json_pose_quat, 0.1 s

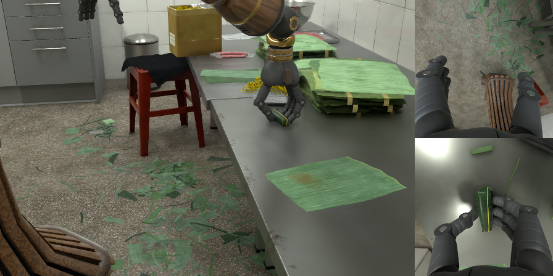R 537 -404 596, 0 0 -100, 77 -64 1, 24, tips 0 -18 141, 23 23 145, 0 23 145, -23 23 145. L 579 237 786, 0 0 -100, 0 -100 0, 126, tips 0 76 145, 23 -74 147, 0 -74 147, -23 -74 147. Camera -471 -890 1010, 75 53 -39, 57 -82 -1
{"right": {"position": [0.537, -0.404, 0.596], "rotation": [0.002, 0.905, 0.425, 0.002], "gripper": 0.024, "thumb": [0.000, -0.018, 0.141], "index": [0.023, 0.023, 0.145], "middle": [0.000, 0.023, 0.145], "ring": [-0.023, 0.023, 0.145]}, "left": {"position": [0.579, 0.237, 0.786], "rotation": [0.000, -1.000, 0.000, 0.000], "gripper": 0.126, "thumb": [0.000, 0.076, 0.145], "index": [0.023, -0.074, 0.147], "middle": [0.000, -0.074, 0.147], "ring": [-0.023, -0.074, 0.147]}}

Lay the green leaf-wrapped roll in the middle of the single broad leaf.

{"right": {"position": [0.535, -0.403, 0.593], "rotation": [0.001, 0.905, 0.425, 0.001], "gripper": 0.045, "thumb": [0.000, -0.034, 0.145], "index": [0.023, 0.031, 0.147], "middle": [0.000, 0.031, 0.147], "ring": [-0.023, 0.031, 0.147]}, "left": {"position": [0.579, 0.237, 0.787]}}
